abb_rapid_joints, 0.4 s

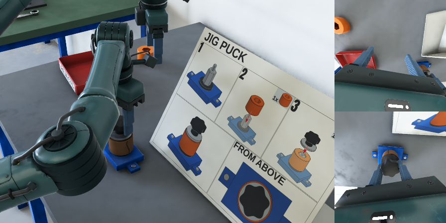R joints 105 -3 -86 75 -76 97 -144, 419 99 939, 0 0 -100, 69 -72 0, 41. L joints 129 44 -120 74 -64 96 -151, 519 325 998, 0 0 -100, 8 -100 0, 88. Torso joints 252. Base. Camera 416 -657 1520, 11 80 -59, 99 -13 2
T_ROB_R: MoveAbsJ [104.9,-3.4,-86.0,75.2,-76.5,96.7,-143.9], vmax, fine, tool0;
T_ROB_R: g_MoveTo 41.4;
T_ROB_L: MoveAbsJ [128.6,43.7,-120.3,73.8,-63.8,96.0,-151.1], vmax, fine, tool0;
T_ROB_L: g_MoveTo 88.0;
Set_torso [251.8];
Set_base [0.0,0.0,0.0];

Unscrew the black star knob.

T_ROB_R: MoveAbsJ [106.2,-3.2,-87.8,75.2,-74.7,95.4,-112.5], vmax, fine, tool0;
T_ROB_R: g_MoveTo 53.4;
Set_base [0.1,0.0,0.0];
